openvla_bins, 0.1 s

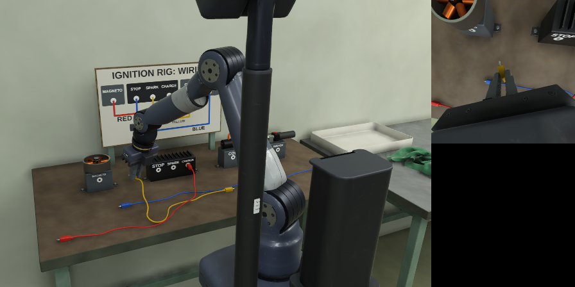R -267 105 1343, -28 79 55, 66 -25 70, 12. Base. Camera 688, 2 -93 -37

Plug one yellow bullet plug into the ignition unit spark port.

136 126 136 128 141 133 0 128 128 128
